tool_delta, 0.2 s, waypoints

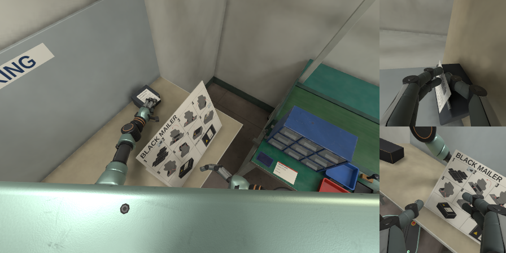R 51 574 87, -84 46 28, 9 -39 92, 75, tips 0 -46 145, 12 45 146, -12 46 147. L -196 716 524, 27 29 92, -8 96 -28, 2, tips 0 10 145, 12 -8 147, -12 -10 146. Base. Head 2 62. Camera 1593, 0 88 47, 100 0 0

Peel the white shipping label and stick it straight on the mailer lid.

R500500500500500500500t500500500i500501500m500500500 L500500500500500500498t500496500i500500499m500505500 B500500500
